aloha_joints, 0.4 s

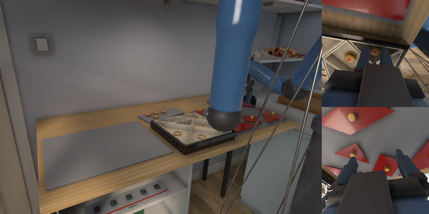R joints -2 18 91 0 -109 2, 540 -199 87, 0 0 -100, 0 -100 0, 94. L joints -33 -3 110 0 -107 -43, 358 38 48, 0 0 -100, -97 -24 0, 28. Torso joints 734. Base. Camera -404 554 438, 90 -27 -33, -28 -96 3
[-0.568, -0.058, 1.928, 0.000, -1.871, -0.758, 0.30, -0.036, 0.314, 1.580, 0.000, -1.895, 0.036, 1.00, 0.734, 0.000, 0.000, 0.000]

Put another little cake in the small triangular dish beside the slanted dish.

[-0.443, 0.020, 1.899, 0.001, -1.920, -0.667, 0.39, -0.036, 0.316, 1.576, 0.000, -1.893, 0.036, 1.00, 0.734, 0.000, 0.000, 0.000]
